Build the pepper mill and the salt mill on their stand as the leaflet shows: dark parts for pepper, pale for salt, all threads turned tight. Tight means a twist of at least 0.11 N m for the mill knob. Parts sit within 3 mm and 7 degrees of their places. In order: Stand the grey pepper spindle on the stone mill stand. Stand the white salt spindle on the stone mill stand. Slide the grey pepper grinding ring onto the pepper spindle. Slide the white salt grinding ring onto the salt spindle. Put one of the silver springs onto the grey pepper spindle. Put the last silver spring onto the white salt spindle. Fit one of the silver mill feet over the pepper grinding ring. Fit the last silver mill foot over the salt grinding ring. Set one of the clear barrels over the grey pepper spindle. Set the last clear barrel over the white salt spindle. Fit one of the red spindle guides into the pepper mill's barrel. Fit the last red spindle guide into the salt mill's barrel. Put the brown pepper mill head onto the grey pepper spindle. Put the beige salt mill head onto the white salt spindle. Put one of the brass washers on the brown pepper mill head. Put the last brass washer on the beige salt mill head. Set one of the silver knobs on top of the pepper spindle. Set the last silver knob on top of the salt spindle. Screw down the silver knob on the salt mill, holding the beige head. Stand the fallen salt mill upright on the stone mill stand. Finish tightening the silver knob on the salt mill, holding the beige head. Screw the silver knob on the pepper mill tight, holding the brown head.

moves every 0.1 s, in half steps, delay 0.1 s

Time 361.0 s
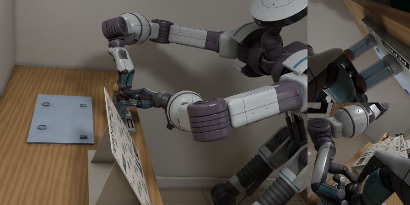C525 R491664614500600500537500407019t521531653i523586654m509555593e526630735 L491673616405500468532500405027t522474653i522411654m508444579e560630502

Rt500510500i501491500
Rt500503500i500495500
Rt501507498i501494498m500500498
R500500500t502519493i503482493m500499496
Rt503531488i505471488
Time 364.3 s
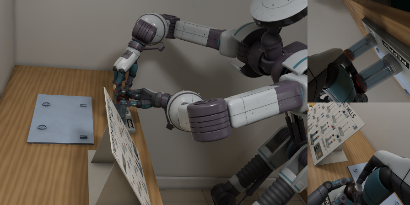C525 R491664615501600500436500423008t520539652i523578654m509555579e535625747 L491673616405500468532500405027t522475653i522411654m508444579e560630501

Rt507528490i505474490
Rt508529490i505473490
Rt508530489i505472489
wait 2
R501498498498516499500
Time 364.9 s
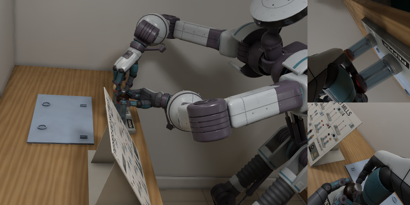C525 R491664615500600500430500428008t521539652i525578654m509555579e534625746 L491673616405500468532500405027t522475653i522411654m508444579e560630501

R500498500498532499500
R503498499500542500500e485494481
R503498499502544501500
R501496498502544501500
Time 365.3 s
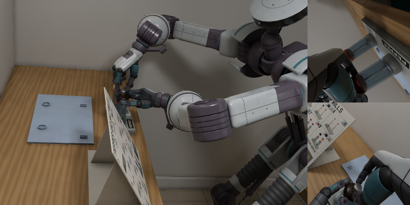C525 R491664615500600499419500441008t520539652i525578654m509555579e533625745 L491673616405500468532500405027t522475653i522412654m508444579e560630501

R500498500500542500500
R500498500500542500500 Lt503467491
R502498501500542500500t509531489
R503496499502544501500e471494461
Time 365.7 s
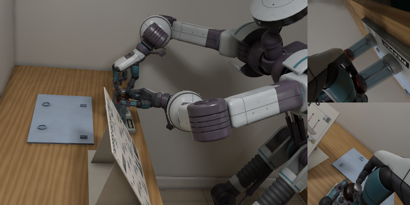C525 R491664615500600499406500467007t520539652i525578654m509555579e529625739 L491673616405500468532500405027t523475653i522412654m508444579e560630501

R501496498503544499500
R501498498503542499500
R500496500502540501500
R500498500502528501500t510531488
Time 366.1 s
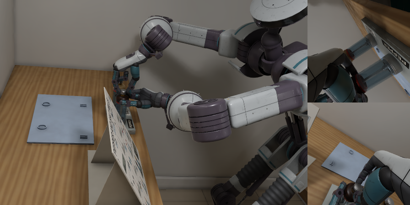C525 R491664615501600499400500495007t519539653i525578654m509555579e524625732 L491673616405500468532500405027t522475653i522411654m508444579e560630501

hold
hold
hold
Rt511531488
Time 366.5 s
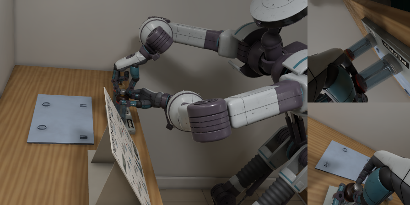C525 R491664615500600500400500507007t519539653i525578654m509555579e522625728 L491673616405500468532500405027t522475653i522411654m508444579e560630501

R500496500
hold
hold
Rt506516495i501485495
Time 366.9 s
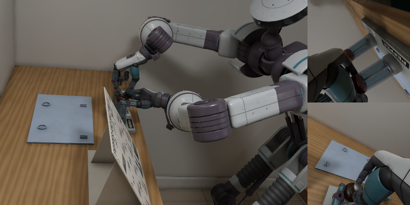C525 R491664615500600500400500507007t520539653i525578654m509555579e521625728 L491673616405500469531500405027t522475653i522411654m508444579e560630501

Rt499500500i500499500
Ri500501500
Rt501500500
Rt501500500i500501500
hold
Rt501496500i500505500m500500501
